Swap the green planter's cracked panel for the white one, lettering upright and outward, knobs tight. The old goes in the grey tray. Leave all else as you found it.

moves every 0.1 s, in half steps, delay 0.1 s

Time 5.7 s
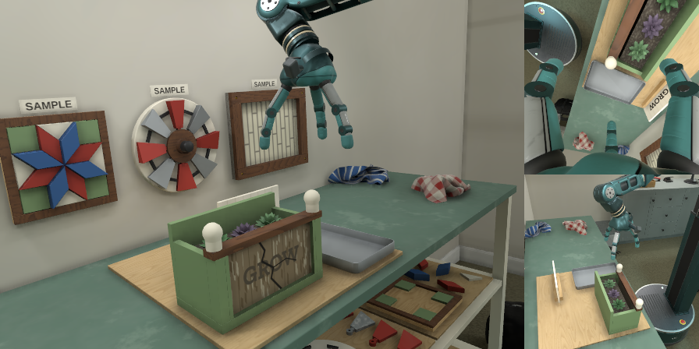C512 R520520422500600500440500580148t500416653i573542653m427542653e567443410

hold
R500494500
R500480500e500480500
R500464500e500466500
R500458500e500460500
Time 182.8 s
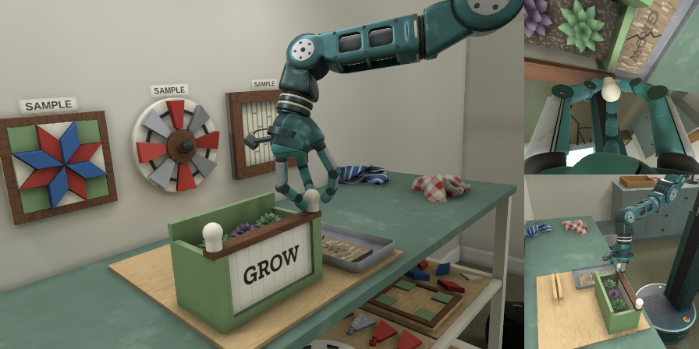C512 R520546418522596517577472558030t500475653i520511653m480512653e581472395

R502498500500388500500
R502498500500390500500
R502500500500390500500t500501500
R504500500498390500500t500501499
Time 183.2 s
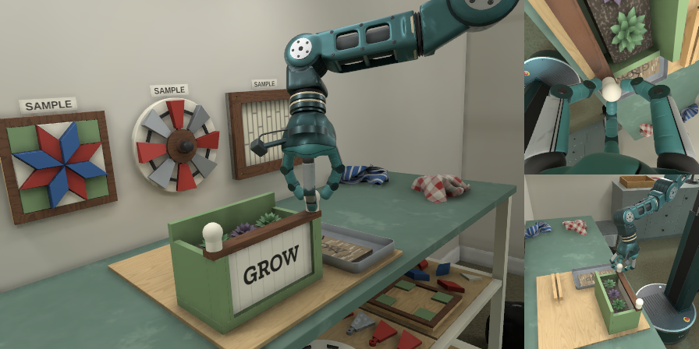C512 R520546418502596527508473596033t500474653i521512653m479512653e579470396

R504498502500390500500
R502498504500390500500
R502500502500390498500
R502500502500390498500
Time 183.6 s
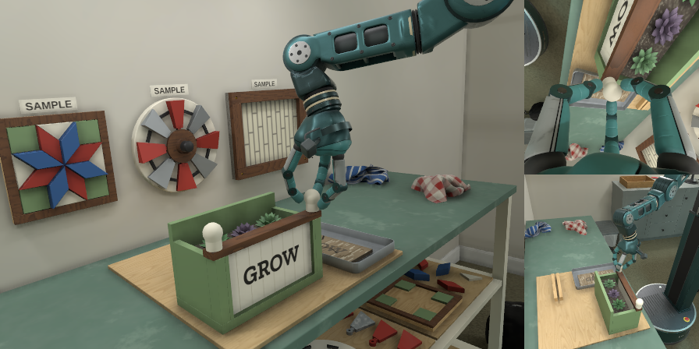C512 R520546419479596518428473563033t500475652i521512653m479512653e578468396

R500500502500390500500
R500498502500390500500
R500500502500390500500
R498500502502388500500
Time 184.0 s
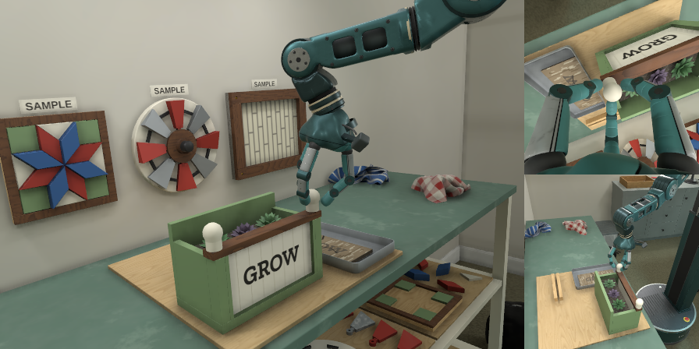C512 R520546419473596500404473499033t500475652i521512653m478512653e577468396

R498500502502390500500
R498500500500390500500
R498500500500390500500
R498500502502390500500
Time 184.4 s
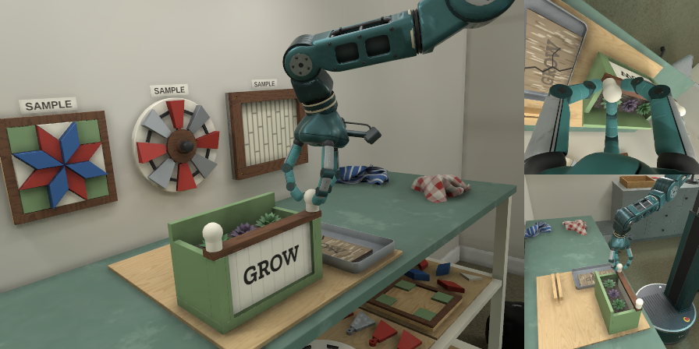C512 R520546419484596478444473422033t500475652i521512653m478512653e579470395

R496500500502390500500
R496500498500390500500
R496500498500390500500
R498500500500390500500
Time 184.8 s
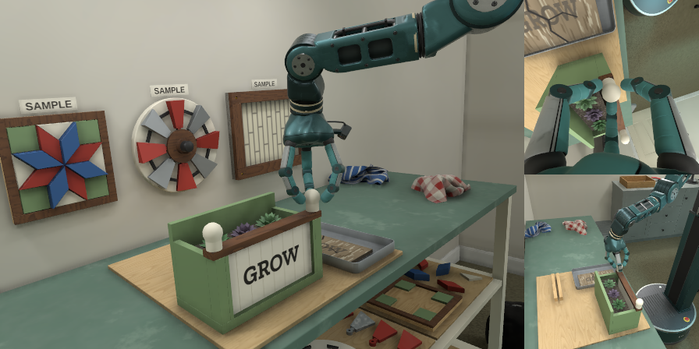C512 R519546419503596473511473404033t500475652i521512653m478512653e580472394

R498500500500388500500
R498500500500396500500
R500500500502436502500
hold
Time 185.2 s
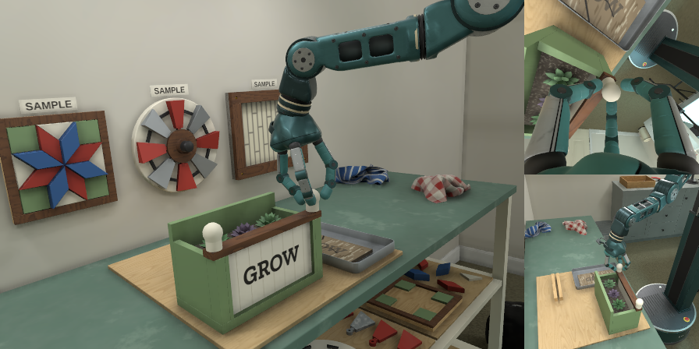C512 R519546419522596484577473442033t500475652i521512653m478512653e580472394

R502502500500498500500
hold
hold
R500500500500510500500t500502500i497498500m503498500
